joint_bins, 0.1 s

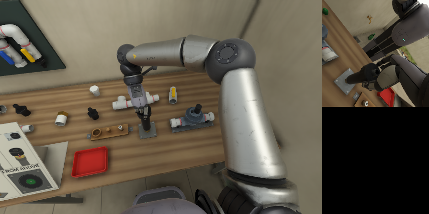R joints 116 10 55 78 149 95 45, 420 6 175, 1 0 -100, -99 -10 -1, 33, tips 15 8 104, 11 70 105, 6 38 53, -9 36 47. Torso joints 822. Base. Head -9 55. Camera 122 -12 623, 56 -9 -82, -16 -99 0

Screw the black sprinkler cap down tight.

122 140 138 135 122 118 152 58 128 128 128 128 128 128 128 128 128 128 128 128 128 128 128 128 128 128
